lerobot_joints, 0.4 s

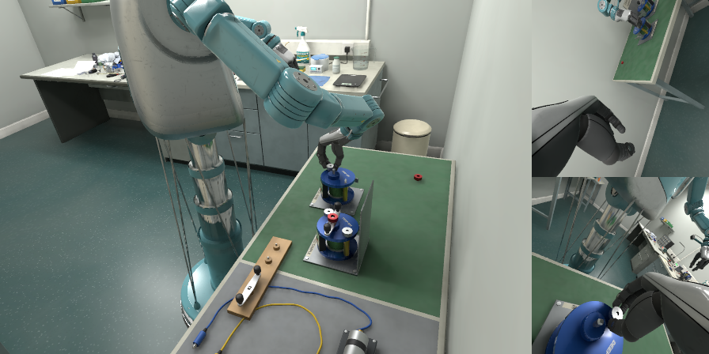R joints 34 52 -59 83 99 -68 -97, 339 -277 99, 0 0 -100, -32 95 0, 17, tips 14 31 123, 23 63 124, 6 63 124. L joints 44 67 -64 104 73 -35 -39, 459 297 210, 31 14 -94, -42 91 0, 11, tips 16 -28 124, 16 -65 125, 6 -43 74. Torso joints 492. Base. Camera -105 -1093 656, 24 81 -53, 94 -33 -9
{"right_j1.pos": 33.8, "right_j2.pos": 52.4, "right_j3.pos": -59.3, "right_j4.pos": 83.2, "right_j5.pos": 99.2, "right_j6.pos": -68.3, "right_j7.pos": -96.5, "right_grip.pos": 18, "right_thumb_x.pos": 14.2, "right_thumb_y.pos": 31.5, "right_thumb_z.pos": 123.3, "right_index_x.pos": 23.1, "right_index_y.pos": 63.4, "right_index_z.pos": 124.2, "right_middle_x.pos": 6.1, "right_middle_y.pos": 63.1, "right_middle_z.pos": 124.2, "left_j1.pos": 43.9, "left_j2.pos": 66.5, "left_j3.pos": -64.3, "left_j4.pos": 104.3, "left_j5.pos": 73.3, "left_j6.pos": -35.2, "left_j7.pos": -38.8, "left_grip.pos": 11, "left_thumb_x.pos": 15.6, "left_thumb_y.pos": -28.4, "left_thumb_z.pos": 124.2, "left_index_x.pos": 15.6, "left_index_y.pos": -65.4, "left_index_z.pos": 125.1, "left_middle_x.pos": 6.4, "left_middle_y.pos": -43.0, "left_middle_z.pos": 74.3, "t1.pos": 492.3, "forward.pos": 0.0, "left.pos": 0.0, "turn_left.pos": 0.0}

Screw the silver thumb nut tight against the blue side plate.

{"right_j1.pos": 41.2, "right_j2.pos": 46.6, "right_j3.pos": -65.3, "right_j4.pos": 77.0, "right_j5.pos": 96.7, "right_j6.pos": -81.5, "right_j7.pos": -112.8, "right_grip.pos": 21, "right_thumb_x.pos": 14.2, "right_thumb_y.pos": 29.9, "right_thumb_z.pos": 123.3, "right_index_x.pos": 23.1, "right_index_y.pos": 65.8, "right_index_z.pos": 124.2, "right_middle_x.pos": 6.1, "right_middle_y.pos": 65.4, "right_middle_z.pos": 124.2, "left_j1.pos": 43.9, "left_j2.pos": 66.6, "left_j3.pos": -64.3, "left_j4.pos": 104.2, "left_j5.pos": 73.5, "left_j6.pos": -35.3, "left_j7.pos": -39.0, "left_grip.pos": 11, "left_thumb_x.pos": 15.5, "left_thumb_y.pos": -27.9, "left_thumb_z.pos": 124.2, "left_index_x.pos": 15.3, "left_index_y.pos": -64.6, "left_index_z.pos": 125.1, "left_middle_x.pos": 6.3, "left_middle_y.pos": -42.9, "left_middle_z.pos": 73.7, "t1.pos": 491.5, "forward.pos": 0.0, "left.pos": 0.0, "turn_left.pos": 0.0}
